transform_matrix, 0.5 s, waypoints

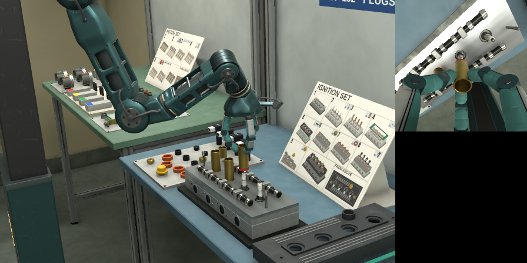R 433 -156 188, -3 -2 -100, -91 -42 4, 20, tips 0 -16 152, 17 10 152, -17 10 152. Base. Camera -204 -1389 715, 36 87 -33, 92 -40 -6
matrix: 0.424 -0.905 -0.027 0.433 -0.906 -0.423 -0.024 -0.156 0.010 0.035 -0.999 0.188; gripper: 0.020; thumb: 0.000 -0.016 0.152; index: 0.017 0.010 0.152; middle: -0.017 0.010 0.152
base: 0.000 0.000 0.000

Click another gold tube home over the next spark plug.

matrix: 0.424 -0.905 -0.027 0.433 -0.906 -0.423 -0.027 -0.156 0.013 0.036 -0.999 0.129; gripper: 0.005; thumb: 0.000 0.003 0.141; index: -0.008 -0.005 0.135; middle: 0.008 -0.005 0.135
